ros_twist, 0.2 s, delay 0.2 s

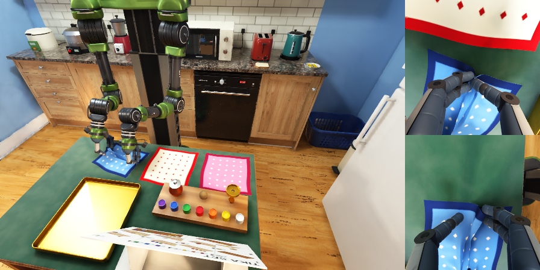R 471 -85 820, -5 0 -100, -99 10 5, 33, tips 0 -25 145, 12 25 147, -12 25 147. L 520 90 814, -1 0 -100, 100 1 -1, 0, tips 0 4 141, 12 -6 144, -12 -8 144. Base. Camera 1140 531 1534, -77 -12 -63, -16 99 0

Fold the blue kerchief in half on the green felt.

right_twist: {linear: {x: 0.000, y: 0.000, z: 0.000}, angular: {x: 0.00, y: 0.00, z: 0.00}}
right_gripper: {position: 0.022}
right_thumb: {thumb_x: 0.000, thumb_y: 0.010, thumb_z: 0.001}
right_index: {index_x: 0.000, index_y: -0.011, index_z: 0.001}
right_middle: {middle_x: 0.000, middle_y: -0.011, middle_z: 0.000}
left_twist: {linear: {x: 0.000, y: 0.000, z: 0.000}, angular: {x: 0.00, y: 0.00, z: 0.00}}
left_gripper: {position: 0.000}
left_thumb: {thumb_x: 0.000, thumb_y: 0.000, thumb_z: 0.000}
left_index: {index_x: 0.000, index_y: 0.000, index_z: 0.000}
left_middle: {middle_x: 0.000, middle_y: 0.000, middle_z: 0.000}
cmd_vel: {linear: {x: 0.000, y: 0.000}, angular: {z: 0.00}}
